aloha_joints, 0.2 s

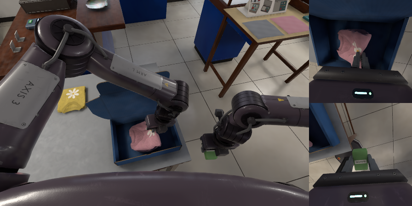R joints 90 64 -118 136 -69 -21 -24, 281 -223 127, 0 0 -100, 4 -100 0, 42. L joints 95 -7 -123 92 -69 4 21, 377 -3 97, 2 22 -97, 23 -95 -21, 5. Torso joints 838. Base. Head 0 57. Camera 125 -3 716, 54 0 -84, 0 -100 0
[1.657, -0.114, -2.154, 1.610, -1.200, 0.067, 0.364, 0.05, 1.563, 1.113, -2.062, 2.376, -1.208, -0.361, -0.417, 0.38, 0.838, 0.000, 0.000, 0.000, -0.001, 1.000]

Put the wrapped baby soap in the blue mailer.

[1.615, -0.190, -2.177, 1.499, -1.215, 0.097, 0.337, 0.04, 1.563, 1.113, -2.061, 2.377, -1.209, -0.360, -0.417, 0.34, 0.838, 0.000, 0.000, 0.000, -0.002, 1.000]
